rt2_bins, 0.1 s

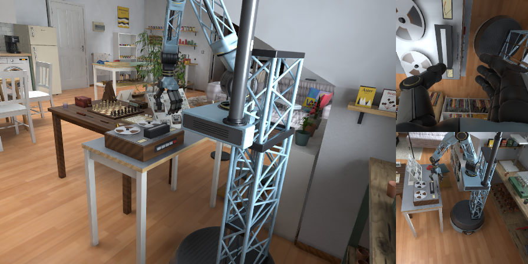R 487 6 273, 0 0 -100, -99 -12 0, 71, tips 0 -49 176, 30 46 178, 0 46 178, -30 46 178. Base. Camera -507 1002 630, 57 -75 -33, -78 -63 8

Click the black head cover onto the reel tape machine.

1 128 128 128 128 128 128 134 128 128 128 128 128 128 128 128 128 128 128 128 128 128 128
